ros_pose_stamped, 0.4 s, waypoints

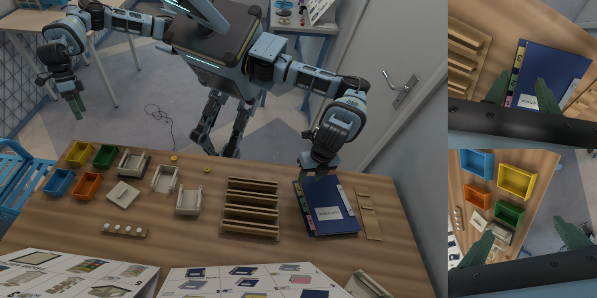R 633 -244 962, 23 34 -91, -50 -76 -41, 100. L 389 590 902, 1 1 -100, -64 77 0, 45. Base. Camera 913 569 1583, -54 -33 -78, -54 84 2
right_pose: {position: {x: 0.6335, y: -0.2442, z: 0.9619}, orientation: {x: -0.937, y: 0.280, z: -0.062, w: 0.201}}
right_gripper: {position: 0.1001}
left_pose: {position: {x: 0.3890, y: 0.5900, z: 0.9019}, orientation: {x: -0.338, y: 0.941, z: 0.002, w: 0.007}}
left_gripper: {position: 0.0452}
base: {forward: 0.0000, left: 0.0000, turn_left: 0.000}

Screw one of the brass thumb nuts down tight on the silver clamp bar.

right_pose: {position: {x: 0.6334, y: -0.2443, z: 0.9620}, orientation: {x: -0.937, y: 0.280, z: -0.062, w: 0.201}}
left_pose: {position: {x: 0.4226, y: 0.4443, z: 0.9011}, orientation: {x: -0.337, y: 0.941, z: -0.016, w: 0.004}}
base: {forward: -0.0001, left: 0.0000, turn_left: 0.000}
